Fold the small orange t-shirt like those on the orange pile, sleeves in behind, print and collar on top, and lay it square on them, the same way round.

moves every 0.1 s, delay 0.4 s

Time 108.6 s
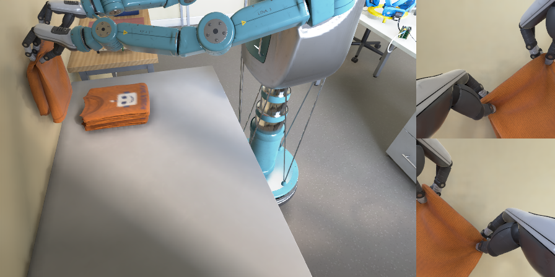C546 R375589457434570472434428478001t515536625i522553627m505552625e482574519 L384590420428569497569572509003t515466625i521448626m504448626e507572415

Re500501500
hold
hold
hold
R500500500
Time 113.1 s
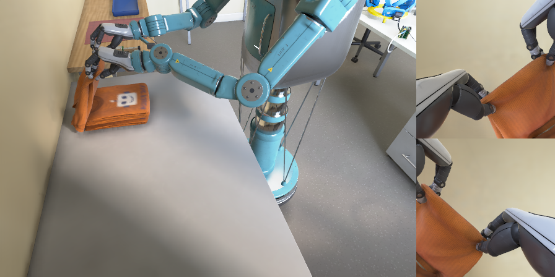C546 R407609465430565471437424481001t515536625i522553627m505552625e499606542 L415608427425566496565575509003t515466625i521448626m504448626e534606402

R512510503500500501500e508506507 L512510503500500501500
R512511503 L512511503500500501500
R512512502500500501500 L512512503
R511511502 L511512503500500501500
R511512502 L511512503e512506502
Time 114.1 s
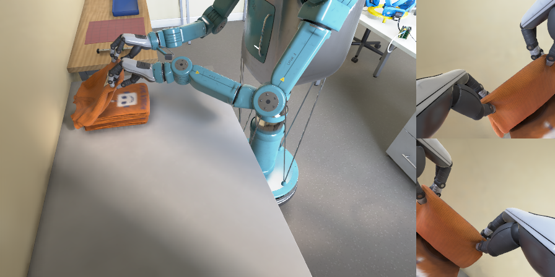C546 R420619468428563470440422481001t515536625i522553627m505552625e510614547 L428619431422563496563577509003t515466625i521448626m504448626e547616405

R508514502 L508513502500500502500e510504504
R507514502500500502500 L508514502500500502500e508503501
R506513502 L507513501500500502500e507502500
R506512501499500501500 L506512501e505502500
R505510501499500501500 L505510501500500501500e504501499
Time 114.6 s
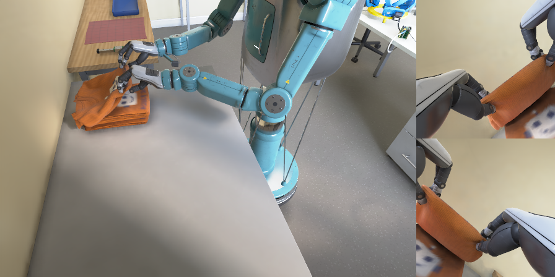C546 R425626469426560469442420482001t515536625i522553627m505552625e517618548 L433625432421561496561579508003t515466625i521448626m504448626e554619409

R504509501 L504509501500500501500e502500498
R504508500500500501500 L503508501e501500497
R503506500 L502506501499500501500
R502504501500500501500 L501504500
R500502501 L501502501500500501500
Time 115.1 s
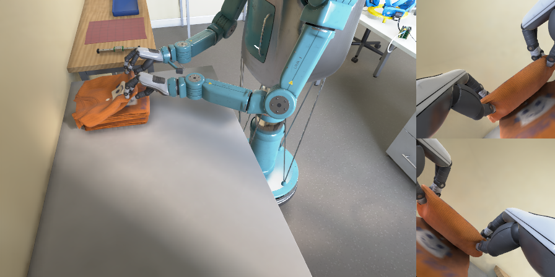C546 R428632470425558469444419483001t515536625i522553627m505552625e521620548 L437632432419559496558581508003t515466625i521448626m504448626e557620409

hold
hold
hold
hold
R501499500 L500501500500501500500
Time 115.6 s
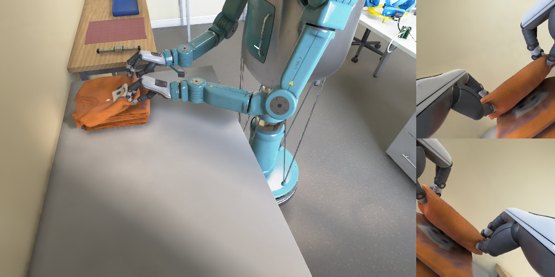C546 R429635470424557469445418483001t515536625i522553627m505552625e522620548 L438634433418558495557582507003t515466625i521448626m504448626e557620408

R502499501 L500501500501502500500
R504500502500501500500 L501501500500502500500
R505501502500502500500 L501501500500503500500
R506502502500503500500 L501502501500504500500
R506502502500503500500 L501502500500503500500
R505502501500503500500 L501502500500503500500
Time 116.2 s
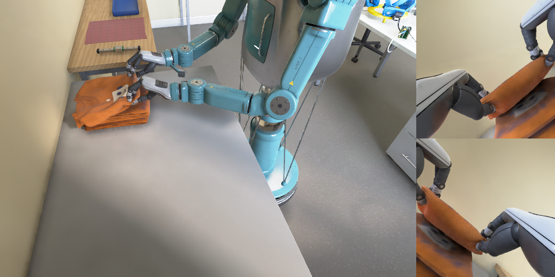C546 R429635470424557469445418483001t515536625i522553627m505552625e523620548 L438635433418557497557582507003t515466625i521448626m504448626e558620408

R504502501500503500500 L501502501500503500500
R505503501500503500500 L501502500
R505503501 L501503500500502500500
R504503500499502500500 L502503500500502501500
R503503500 L501503500500502501500
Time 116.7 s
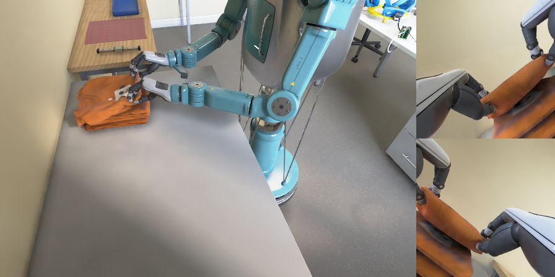C546 R432636471422557473445418486001t515536625i522553627m505552625e526622547 L438636433418557501557582504003t515466625i521448626m504448626e558620406

R503503500500501501500 L501504500
R503503501500501501500 L501504500500501501500
R503504501500501501500 L501503501500501501500
R502504501 L501503500
R501503500500501500500 L501503500
